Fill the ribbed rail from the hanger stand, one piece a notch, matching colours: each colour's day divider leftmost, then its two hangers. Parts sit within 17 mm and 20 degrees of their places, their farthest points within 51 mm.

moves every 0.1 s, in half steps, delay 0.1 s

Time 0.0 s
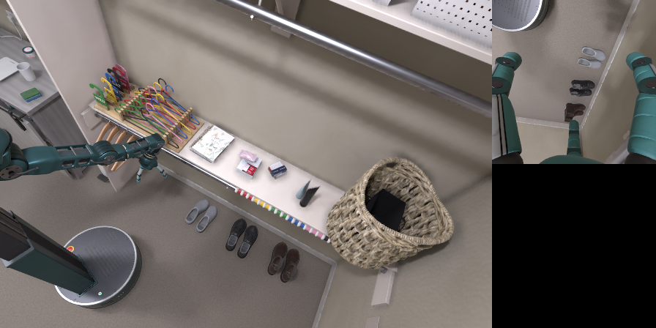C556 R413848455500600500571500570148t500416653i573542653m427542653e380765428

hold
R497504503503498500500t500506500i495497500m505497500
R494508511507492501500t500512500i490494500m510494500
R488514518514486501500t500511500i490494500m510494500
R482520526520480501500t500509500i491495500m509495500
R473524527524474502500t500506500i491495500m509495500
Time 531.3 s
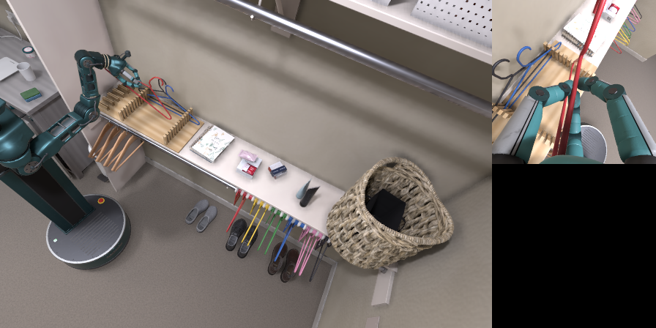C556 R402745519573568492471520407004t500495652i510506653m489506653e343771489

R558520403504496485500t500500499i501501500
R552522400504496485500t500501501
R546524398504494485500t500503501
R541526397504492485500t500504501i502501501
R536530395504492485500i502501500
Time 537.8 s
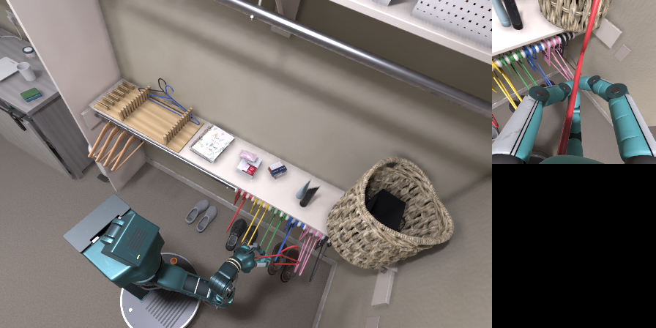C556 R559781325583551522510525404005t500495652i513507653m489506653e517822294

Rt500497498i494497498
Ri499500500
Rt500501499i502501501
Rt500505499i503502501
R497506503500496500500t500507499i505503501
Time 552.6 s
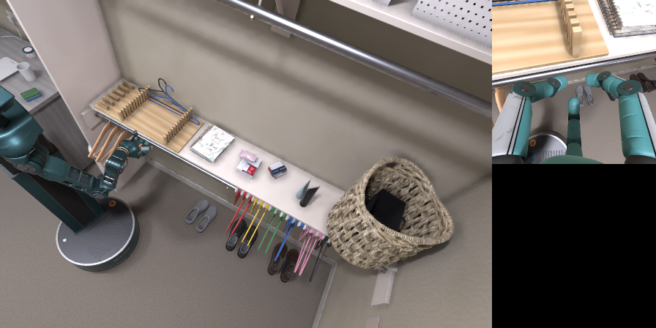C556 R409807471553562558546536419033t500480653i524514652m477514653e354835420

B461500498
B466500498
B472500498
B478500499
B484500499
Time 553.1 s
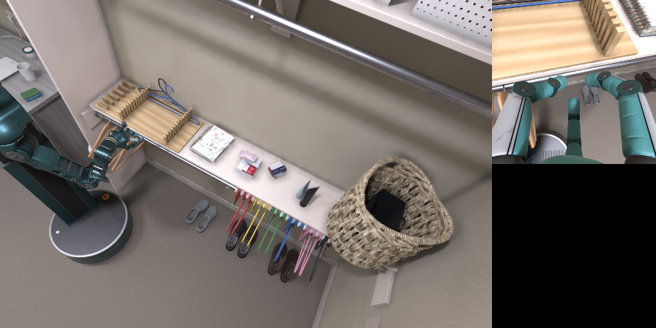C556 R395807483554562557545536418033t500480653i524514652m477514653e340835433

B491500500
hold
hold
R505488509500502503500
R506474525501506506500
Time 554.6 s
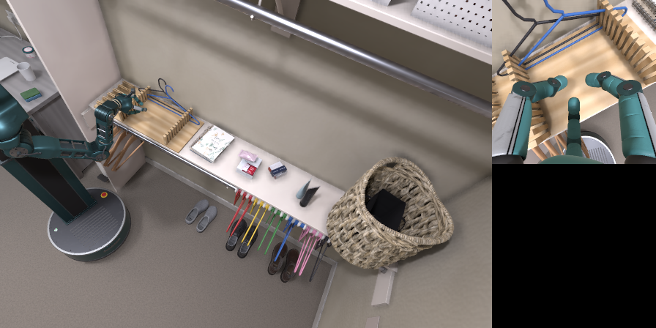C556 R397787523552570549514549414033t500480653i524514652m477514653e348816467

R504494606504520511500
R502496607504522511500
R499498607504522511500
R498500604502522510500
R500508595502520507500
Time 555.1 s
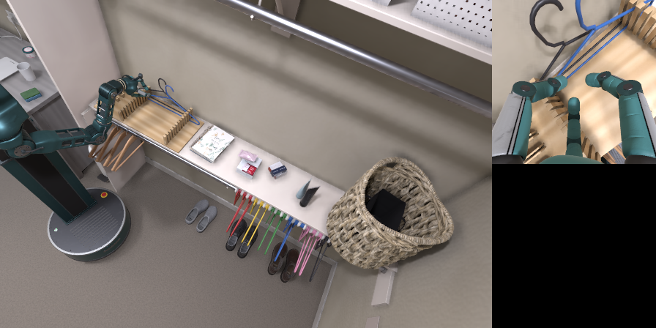C556 R398785548552574542494552415033t500480653i524514652m477514653e341806485

R503516579502516504500
R510526549502510501500
R517528521
R514522501
hold
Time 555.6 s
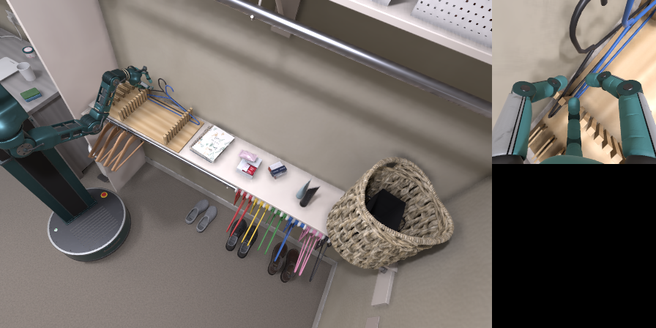C556 R398789567554577535480552417033t500480653i524514652m477514653e336800494

hold
hold
R500500500i496497501m505497500
hold
Ri495497500m505497500
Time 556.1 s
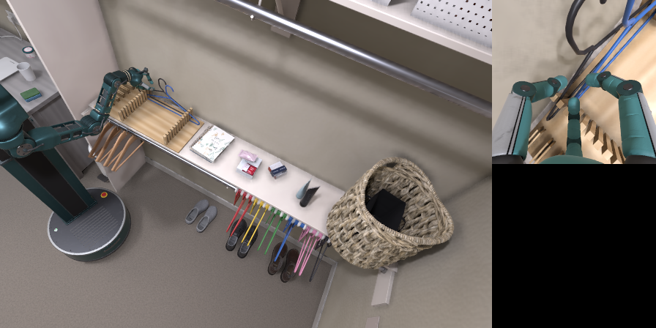C556 R400790567554576536480553417032t500480653i523513653m477513653e336801493

Ri496498500m503498500
hold
Ri498499500
hold
hold
hold
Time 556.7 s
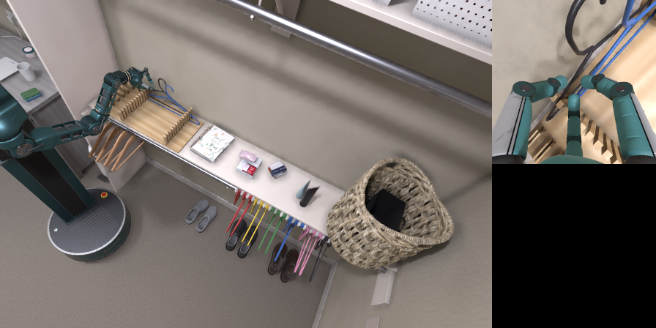C556 R400790567554576536480553417023t500480653i517510653m482510653e336801493

R506512502
R513526503
R517538504503498500500
R519540505
R518538507
R518532507
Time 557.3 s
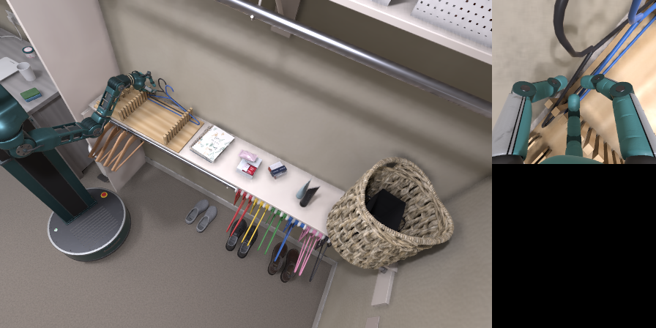C556 R403797568554576537481554418023t500480653i517510653m483510653e337804491

R515522507
R512516507
R511512509
R510510510
R508508509
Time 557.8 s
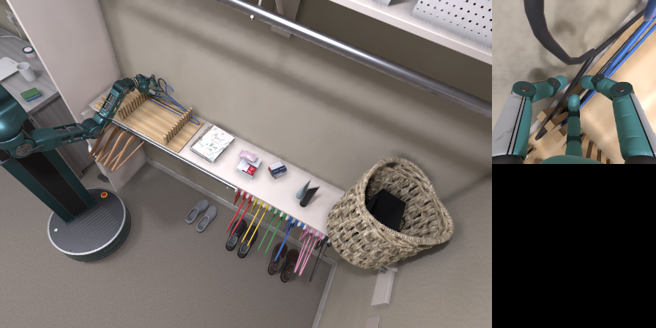C556 R407803570554576537481554418023t500480653i517510653m483510653e337804491

R507506508
R503504505
hold
R500498500
R500498500
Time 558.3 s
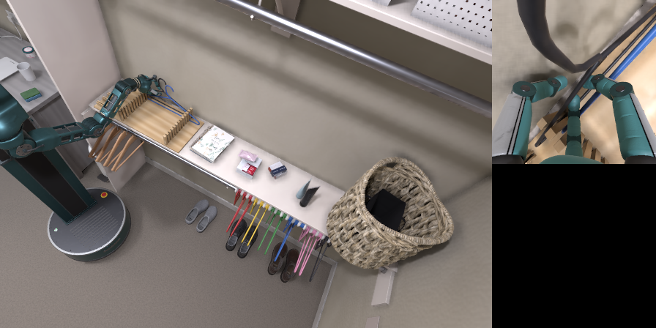C556 R408805572554576537481554418023t500480653i517510653m483510653e338803491

Rt500505501i495497500m504498500
Rt500506501
Rt500507500m504498500
Rt500509498i496498500m505497500
Rt500508498
Ri498499499
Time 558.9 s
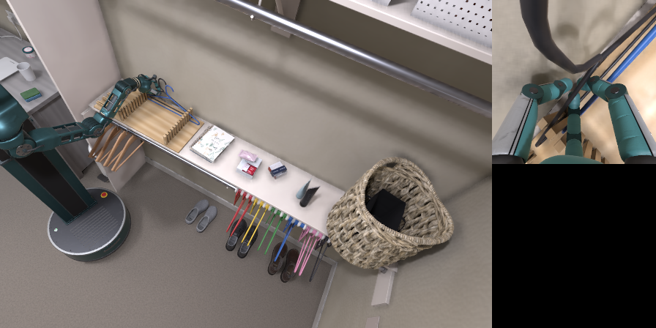C556 R408804572554576537481554418008t500490653i512507653m488507653e338803491

hold
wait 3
R500486500
R500472500
R499460502
R496454502
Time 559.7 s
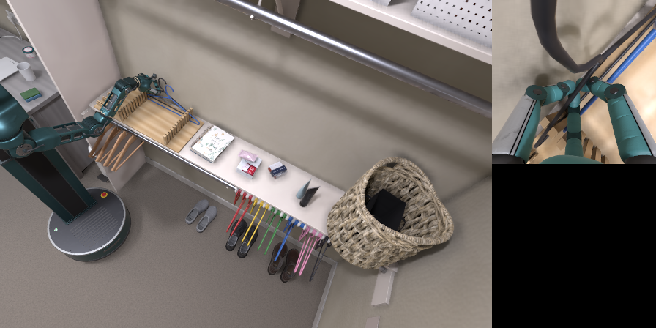C556 R408803572554576537481554418004t500494652i510506652m490506653e338801492

R492444504
R489440504500502497500i500500501
R486434504t500500499
R484432507
R480430509498500499500i499500499
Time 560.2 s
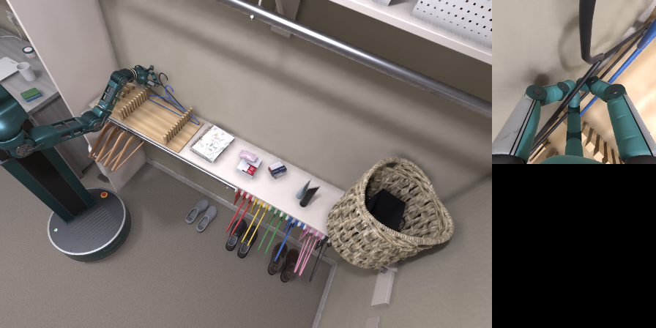C556 R406788573555575537481554418004t500494652i511506653m490506653e339794495

R478430511
R476428511496502499500i499500498
R473426511494502498500
R470422509491502498500t500500501
R471420505491504498500
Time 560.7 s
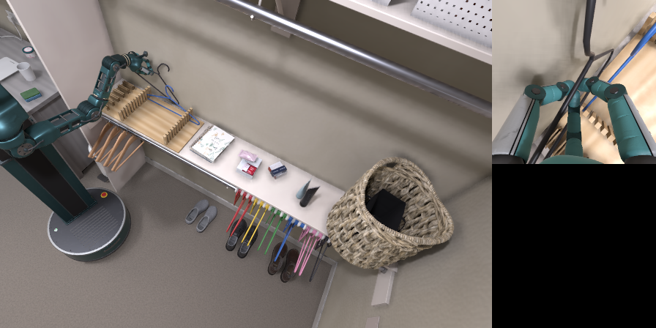C556 R401770576556575534481552417004t500493651i510506652m490506653e338780501

R468418502488506498500i500500501
R467418496485506496500i501500502
R464418484481508495500i500500501
R467424468478508495500i500500501
R474440446478510495500i499499500
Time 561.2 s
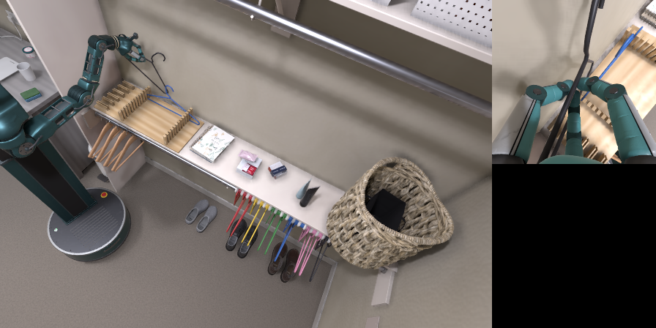C556 R393749575560577522478542412005t500493652i511506653m490506653e332759507

R482456429478510495500i498499499
R490472417481510495500
R492478417483508496500t500501499i499499498
R495488432485508496500i500500499
R496492453488506498500t500501498
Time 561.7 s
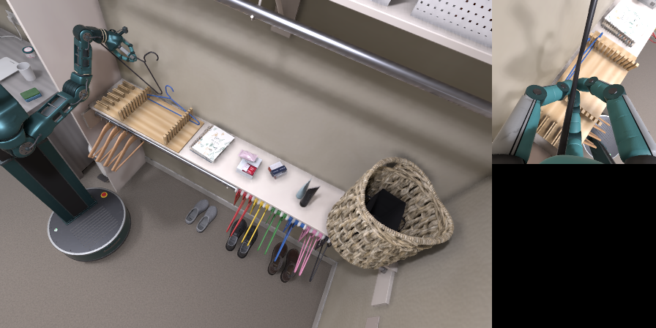C556 R388738557564577504472528408004t500493652i510506653m490506653e330754507

R498498478t500501498i501501499
R499498492i501501500
Rt500501500
Rt500501501i500500501
Rt500503500
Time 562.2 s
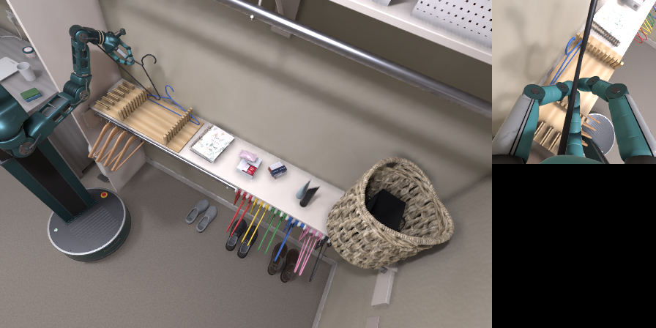C556 R388737551565576498470523407004t500494650i511506652m490506653e330755507

R501498496t500503501i499499501
R510500485500500497500t500502501i498499501
R524504470497502495500t500499501i497498500
R541508446495502493500t500497500i496498498
R553510425493502492500t500496500i496498497
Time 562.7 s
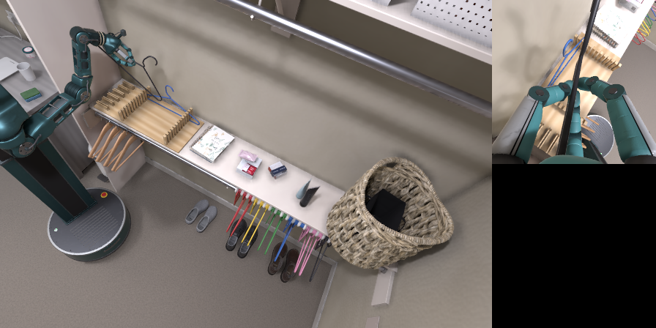C556 R390737548566575497470523407004t500495652i511506654m489506653e332757506

R559512411492502491500t500496499i499499498
R560514407490502490500
R559514404490502490500t500500498i502501500
R556516404490500490500t500503499i502501501
R555518403490500490500t500506499
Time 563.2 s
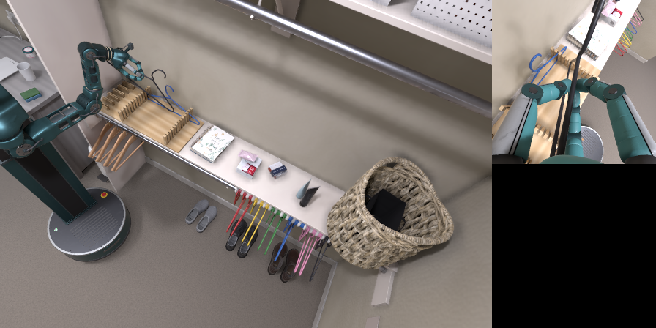C556 R405740526572569492471519406005t500490651i509505652m490506653e345767498

R553520402493498489500t500507499
R552522400493498489500t500507499i501501501
R547526400495496491500t500506499
R543530399496494489500t500503500
R539532398496492489500t500499500i499499499
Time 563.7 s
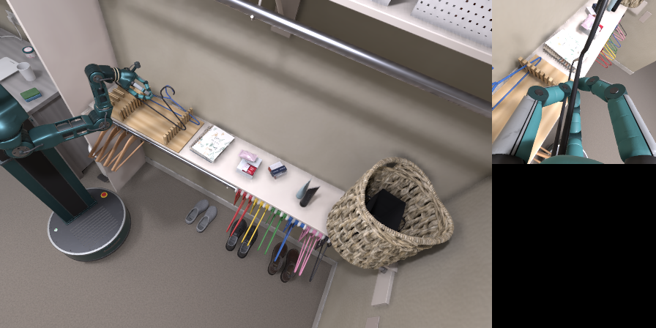C556 R419746501578561489475516405003t500496651i512507653m489506653e358778482

R534538397496492489500t500496500i497498498
R529542397498490490500t500495499i496498497
R517550399499486492500
R509556399498484493500t500501500i501500501
R495562404499482494500
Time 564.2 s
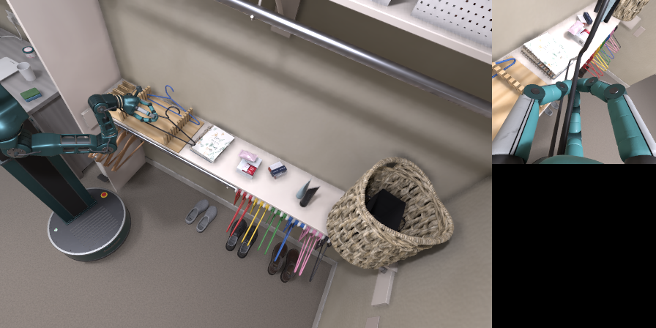C556 R427756474585553495485515402004t500492651i509505651m489506653e367793457

R485568411501482496500t500505500
R474574420501480496500t500505500
R466580427503478497500
R456582436504478495500i500500499
R447584445505480497500t500500498
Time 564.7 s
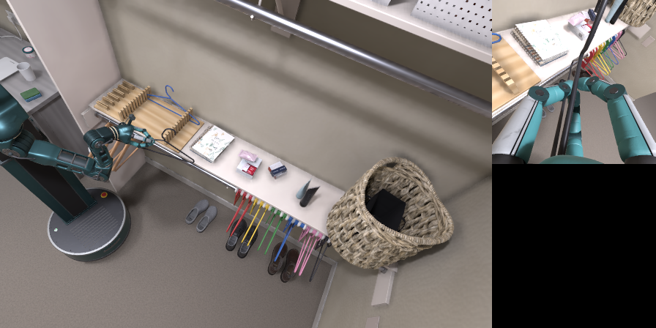C556 R424772454587549508501516401003t500495652i511506653m489506653e360813429

R438586453504480498500t500497498i498499498
R433584462504482498500i497498498
R430582469505482497500t500496498i498499499
R426582474505484497500t500497499i500500501
R421580477507486498500t500499500
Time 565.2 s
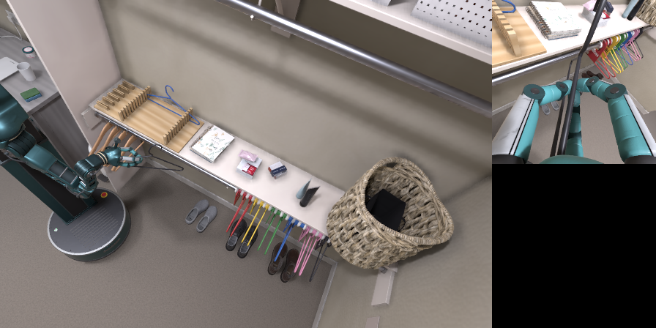C556 R407796441585545527520520404004t500492650i510506651m490506653e336834417

R417578482507486498500t500504500
R416574486507488498500t500506499
R415574491507488498500t500506500
R416568496508490496500t500507499
R420560500508490496500t500507499
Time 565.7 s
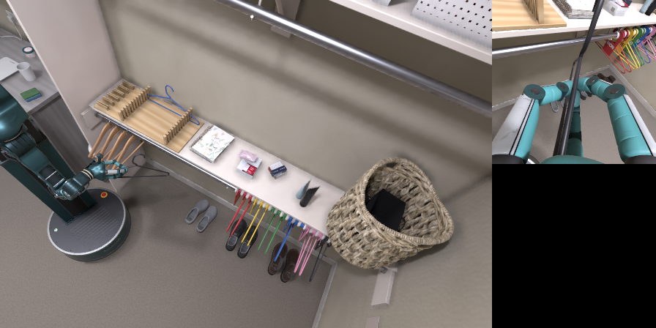C556 R388813437583540538530525408004t500494650i511506653m490506653e307847421

R438542504507494495500t500504500i498499499
R458526505505496497500t500500501i497498498
R479512504t500496501i496498497
hold
hold
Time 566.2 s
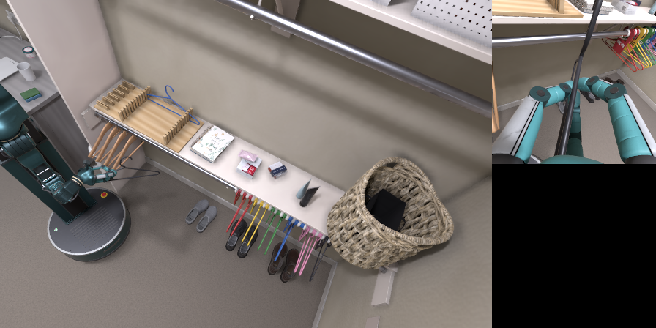C556 R371825437582534546537529412003t500495652i511506652m489506653e291849432

Rt500499498i501500501
R500500500
Rt500500497 B501500500
Rt500501497 B505500500
Rt500502499 B509500501
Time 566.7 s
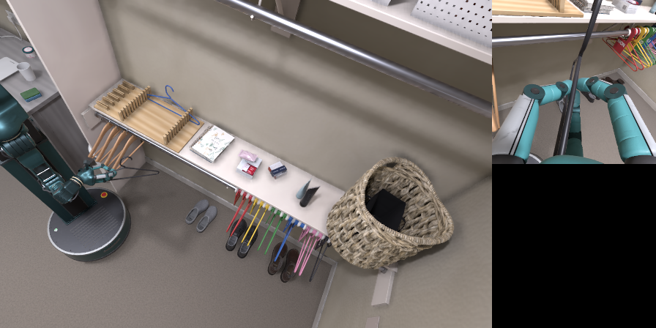C556 R371825437582534546537529412004t500493650i510506652m490506653e291849431

Rt500503500 B514500502
Rt500506499 B518500502
Rt500507499 B522500503
Rt500507499 B525500503
Rt500505500i499499500 B529500504
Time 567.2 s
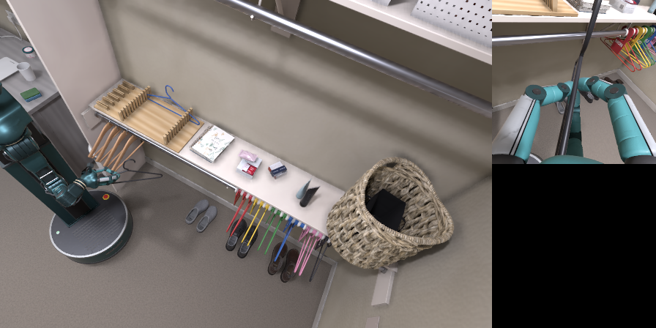C556 R377825433582534546537529412003t500496650i511506653m489506653e297849426

Rt500500501i497498499 B533500504
Rt500495502 B537500505
B540500505
B544500505
Rt500499498i500500499 B547500505
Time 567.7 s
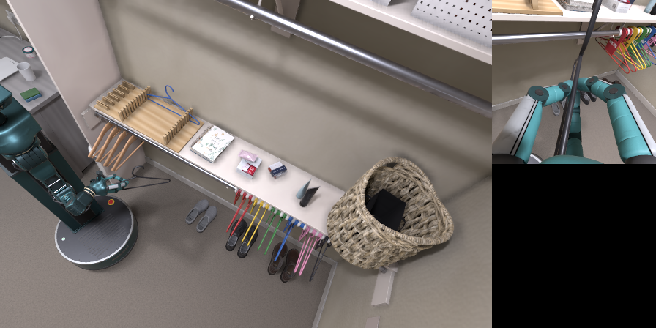C556 R390825423581534547539529413004t500494653i510506653m489506653e310849416

Rt500499497i501501499 B550500506
Ri502501500 B553500507
Rt500501498i503502501 B556501507
Rt500502500i501500501 B559501507
Rt500505500 B562501507
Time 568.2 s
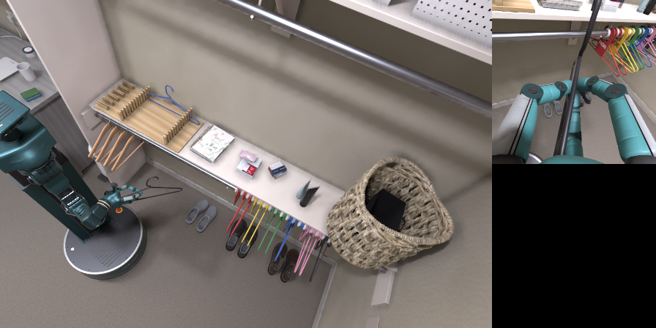C556 R411825409580534549541529413005t500492650i511506652m490506653e331849399

Rt500507499i498499500 B565500506
Rt500507499i497498499 B567500507
Rt500505500i496498499 B569501508
Rt500501501i495497498 B571501509
Rt500498501i494496497 B572501507
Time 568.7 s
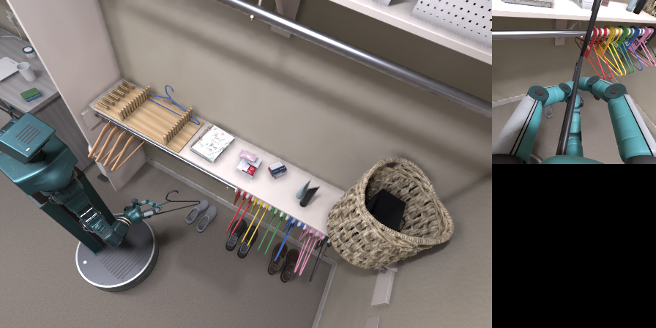C556 R435825393579534551543529414003t500496651i512507653m489506653e358849379

Rt500494500 B574500507
Rt500496499i496498498 B576501508
Ri500500499 B577501509
Rt500501499i502501500 B578501509
Rt500503500i502501501 B579501508
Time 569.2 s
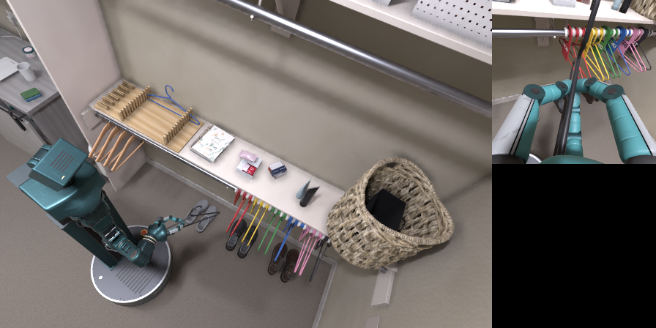C556 R469825371577534554546529416003t500492652i508505652m489506653e390849357

Rt500504500i502501501 B580501508
Rt500505500i503502502 B580501508
B581500508
Rt500503499 B580501509
Rt500500498 B581501510
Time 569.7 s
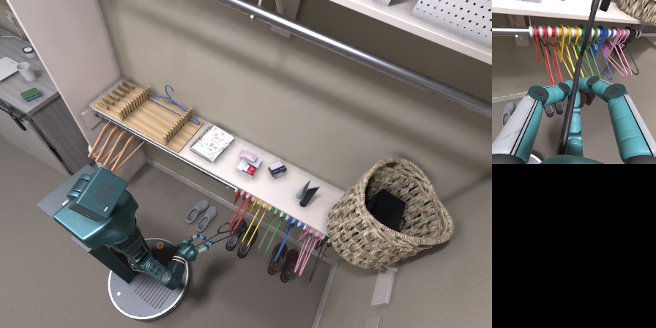C556 R503825351575534556548529417004t500495652i512507653m489506653e424849335

Rt500499499i498499499 B580501510
Rt500498499i496498498 B579500507
Rt500497500 B578501508
Rt500497500i499499499 B578501509
B577501509
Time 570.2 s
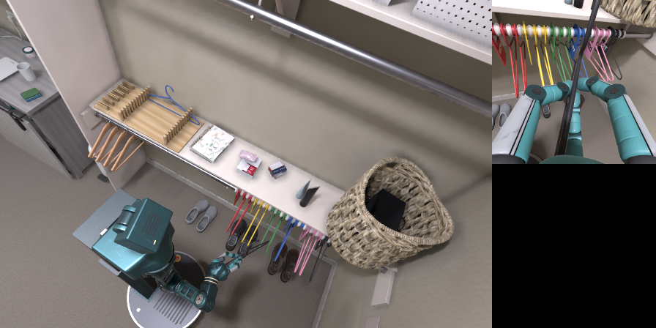C556 R534825334574534558550529419004t500494651i511506653m489506653e459849313

Rt500499501 B575500507
Rt500502501 B573501508
Rt500506499 B571501509
Rt500507499i501501501 B569501509
B567500506
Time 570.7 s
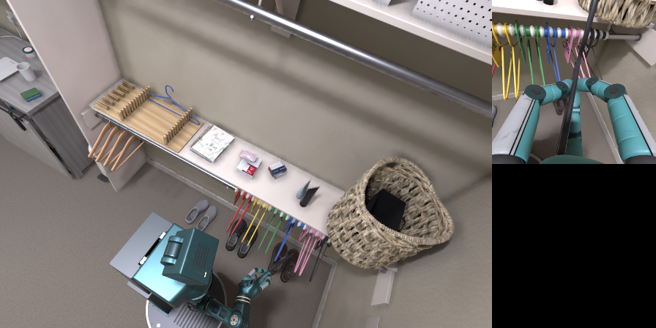C556 R571825316571534561554529421004t500493652i510506652m490506653e493849294

B565500507
Rt500501498 B563500507
Rt500498498i499499500 B560501508
Rt500497498i498499499 B557501507
B555500506
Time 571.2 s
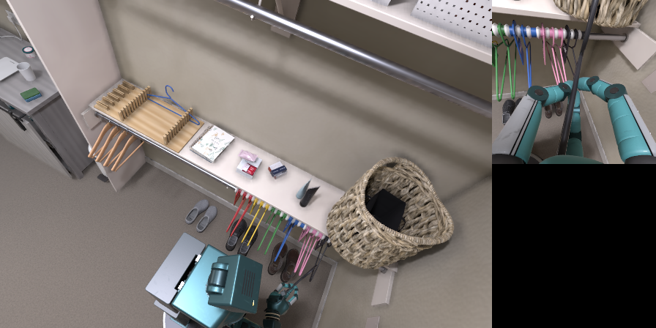C556 R600825302570534563556529422004t500495651i511507653m489506653e523849279

Rt500499501i500500499 B552500504
Rt500502502 B549500505
Rt500505500 B545500506
Rt500505500i500500501 B541500505
Rt500504499 B537500505
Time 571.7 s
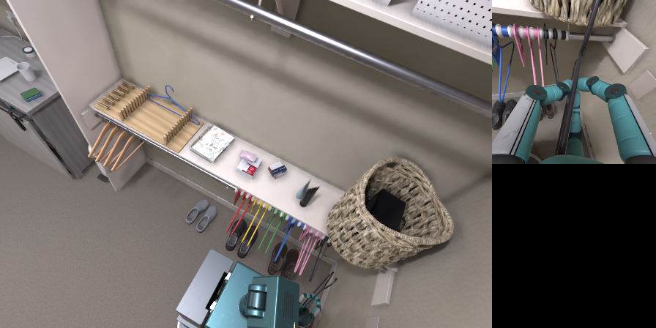C556 R621825293569534564557529423004t500493652i511506652m490506653e546849267

Rt500502499 B534500505
Rt500500498i498499500 B531500504
Rt500497498i497499499 B527500503
Rt500497498i497498498 B523500503
Rt500496499i498499498 B519500503
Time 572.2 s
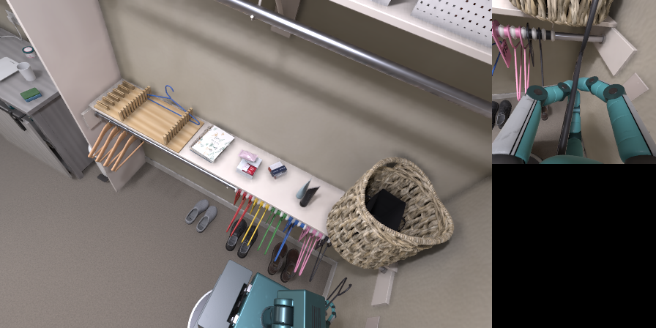C556 R637825286568534565558529424003t500495652i511506653m489506653e562849260

Ri500500499 B515500502
Rt500500501i502501499 B512500501
Rt500507499i502501500 B508500501
Rt500507500i501501501
Rt500507499
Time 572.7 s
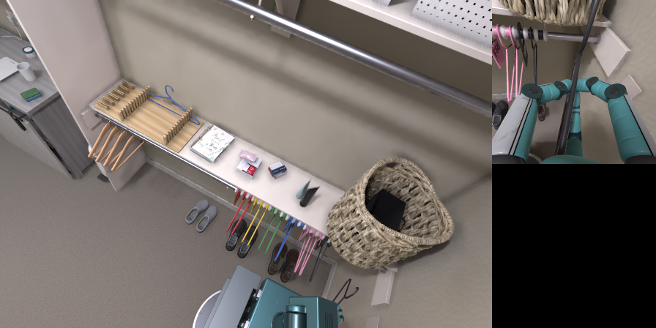C556 R644825283567534565559529424005t500491651i510506651m490506653e568849256

Rt500506499
Rt500503500i498499501
Rt500500501
Rt500496500i496498499
Rt500496499
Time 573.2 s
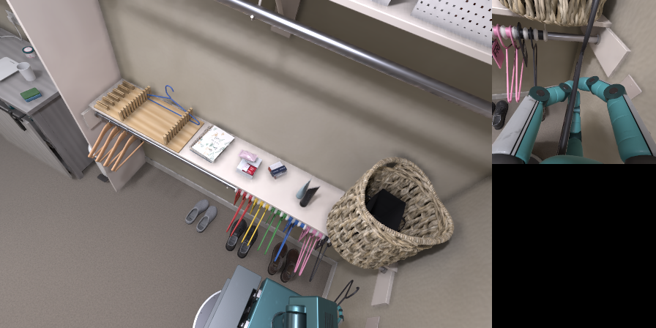C556 R644825283567534565559529424003t500496652i511506654m489506653e568849256

hold
Rt500500499i501501499
Rt500502499
Rt500504499i504502499
R500498503500498500500t500505499i504502500
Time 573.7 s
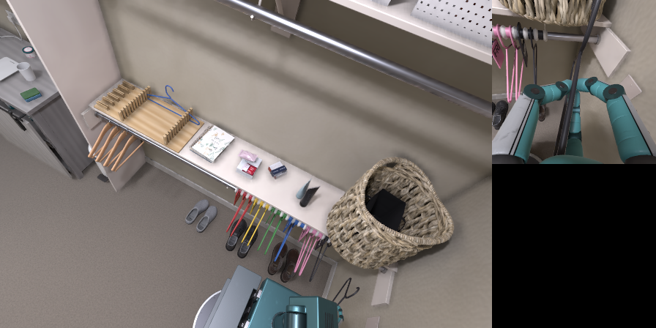C556 R645825283567534565559529424004t500493651i510506652m490506653e568849256

R501494511499492502500t500504500
R501490524496486505500t500502501i501501502
R503482538494478508500t500499501i497498501
R503478551492472509500t500498500
R500476557491468508500t500497499i495497500
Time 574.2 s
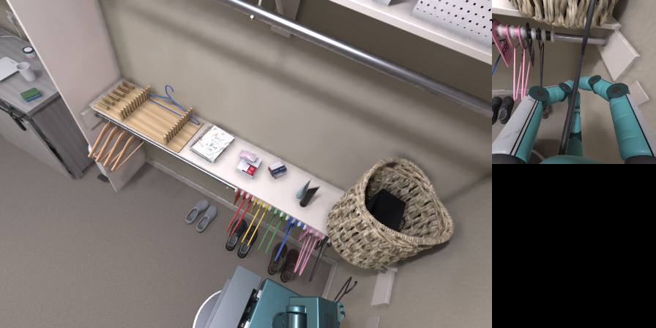C556 R645823288560538570564529429005t500495652i513508653m489506653e575848254

R497478554488468508500t500497498i494497498
R496480543487472507500t500497498i497498498
R495484532488476506500i500500499
R497490523492482504500t500501500i502501500
R499494514494488501500t500506499i503502500
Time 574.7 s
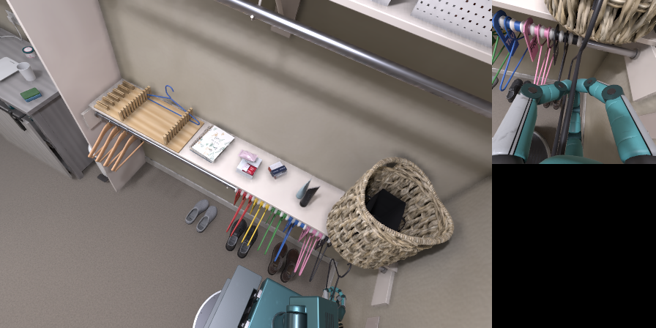C556 R643818300538549578579527445004t500491650i508505652m490506653e594845252

hold
Rt500507499i503502500
Rt500507499i502501501
Rt500503501
Rt500498501i499499501
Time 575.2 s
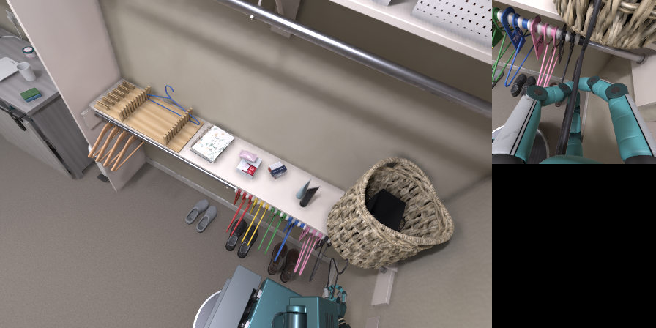C556 R643817302533552579581526448003t500497650i512507652m489506653e597844253

R502508501503500500500t500496501i497498500
R502524504506500499500i495497499
R504544511510500498500t500497500i497498499
R506562515512500494500t500497499i498499498
R509574518515500494500i500500499
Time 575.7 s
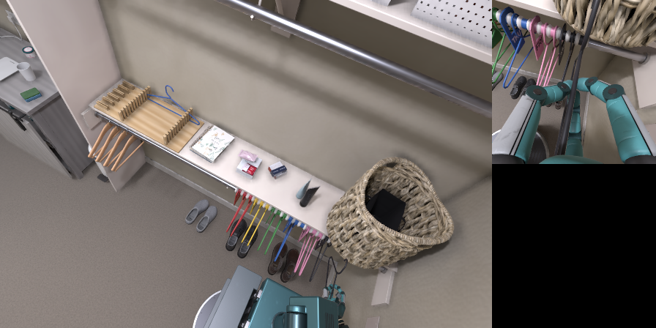C556 R644822303534548581582528449003t500494652i510506653m489506653e592845254

R509578518515500494500i501501500
R507578516515500494500t500501500i503502500
R506576515512500494500t500505500i502501500
R507572513512500494500t500507499
R507570513509500495500t500507499i499500501
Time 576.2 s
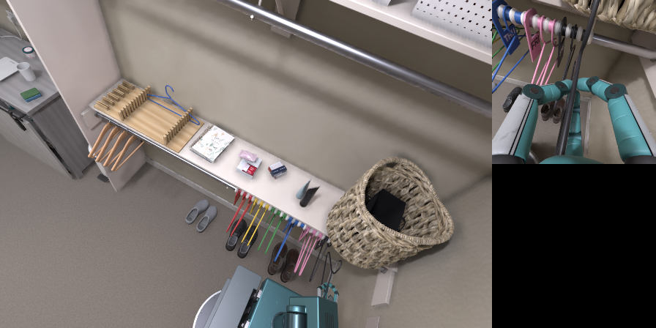C556 R646841308535536586583530453005t500493651i511506652m490506653e578848256

R507568513509500495500i498499501
R507566513508500493500t500502500i497498500
R512558523508500493500t500499500i496497499
R524546540507500495500t500496500i495497498
R535532556507500495500t500495499i495497497
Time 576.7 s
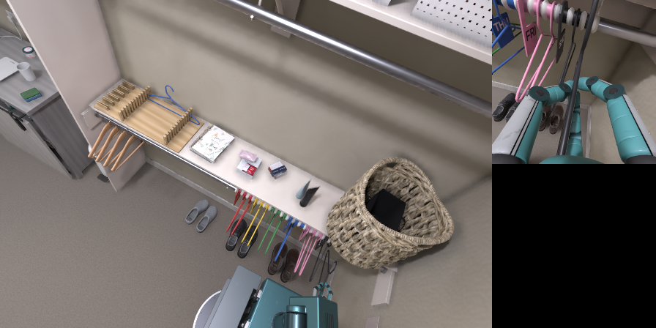C556 R648858312537526589585530456003t500495652i511506654m489506653e576848256

R537522566508500493500
R537516568508502493500t500501499i502501500
R539514567507502495500t500505500
R538510564505500497500t500506500i503502501
R536506560504500495500t500506499i504502501
